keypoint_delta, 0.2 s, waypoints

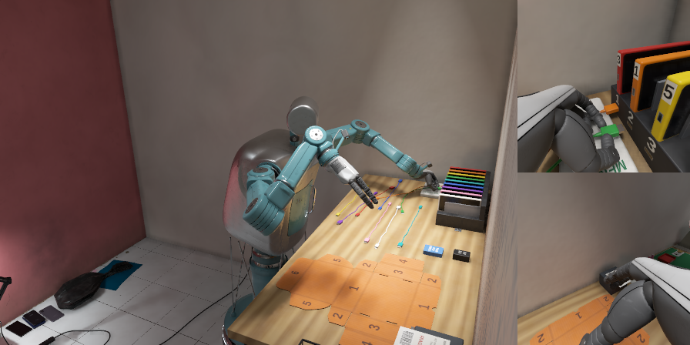R 291 490 1137, 61 79 5, 9 0 -100, 96, tips 15 -12 123, 21 106 124, 4 106 125. L 806 785 1833, 53 79 -30, -49 0 -87, 4, tips 18 -33 106, 19 -60 108, 7 -45 65. Base. Camera 804, -2 34 94, 100 5 0

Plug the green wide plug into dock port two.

R499500499501500502501501502t500500500i500500500m500500500 L502503499502499505498499497t500499499i500503499m500501502 B500500500
